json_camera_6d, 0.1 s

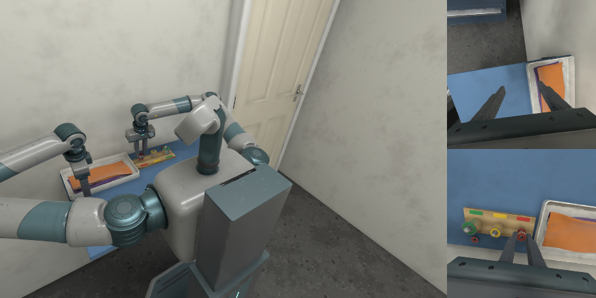R -432 24 1181, -24 71 66, -77 28 -57, 25. L -558 142 901, -25 71 66, -59 -65 47, 90. Base. Camera 1620, 14 -81 -57
{"right": {"position": [-0.432, 0.024, 1.181], "rotation": [0.589, 0.650, -0.480, -0.771, 0.276, -0.573], "gripper": 0.025}, "left": {"position": [-0.558, 0.142, 0.901], "rotation": [-0.768, 0.277, -0.577, -0.591, -0.652, 0.474], "gripper": 0.090}, "base": [0.000, 0.000, 0.000]}

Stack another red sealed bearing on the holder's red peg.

{"right": {"position": [-0.434, 0.031, 1.187], "rotation": [0.588, 0.652, -0.479, -0.771, 0.273, -0.575], "gripper": 0.019}, "left": {"position": [-0.558, 0.142, 0.902], "rotation": [-0.768, 0.277, -0.577, -0.591, -0.652, 0.475], "gripper": 0.090}, "base": [0.000, 0.000, 0.000]}
